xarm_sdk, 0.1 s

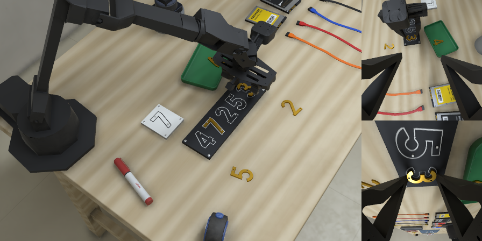R 335 -64 825, -2 29 -96, -100 -8 0, 48. L 283 90 975, 1 -66 -75, -99 9 -10, 66. Camera 705 -654 1645, -42 40 -81, 74 67 -5
right.set_servo_cartesian([335.1, -64.3, 825.3, -180.0, 16.7, -85.6])
right.set_gripper_position(615)
left.set_servo_cartesian([283.3, 89.6, 975.0, -172.6, -41.0, -100.2])
left.set_gripper_position(850)

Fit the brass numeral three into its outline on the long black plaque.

right.set_servo_cartesian([335.1, -64.2, 824.9, -180.0, 16.7, -85.4])
right.set_gripper_position(486)
left.set_servo_cartesian([283.2, 89.6, 975.0, -172.5, -40.9, -100.2])
